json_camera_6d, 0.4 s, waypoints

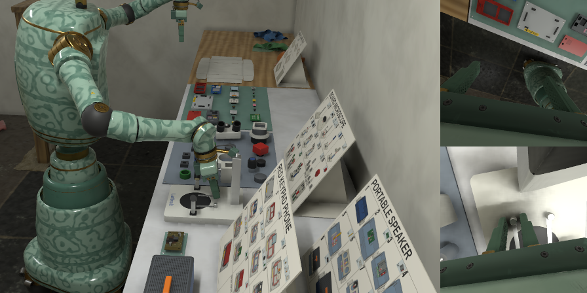R -13 140 1498, 21 87 44, 3 44 -90, 23. L -176 -501 2198, -3 90 44, 10 45 -89, 110. Base. Camera 826, 3 -90 -44
{"right": {"position": [-0.013, 0.140, 1.498], "rotation": [0.977, -0.201, -0.067, 0.030, 0.443, -0.896], "gripper": 0.023}, "left": {"position": [-0.176, -0.501, 2.198], "rotation": [0.995, -0.014, 0.100, 0.096, 0.445, -0.890], "gripper": 0.110}, "base": [0.000, 0.000, 0.000]}

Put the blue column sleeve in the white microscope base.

{"right": {"position": [-0.021, 0.110, 1.501], "rotation": [0.970, -0.239, 0.041, 0.150, 0.460, -0.875], "gripper": 0.023}, "left": {"position": [-0.176, -0.501, 2.198], "rotation": [0.995, -0.015, 0.100, 0.096, 0.445, -0.890], "gripper": 0.110}, "base": [0.000, 0.000, 0.001]}
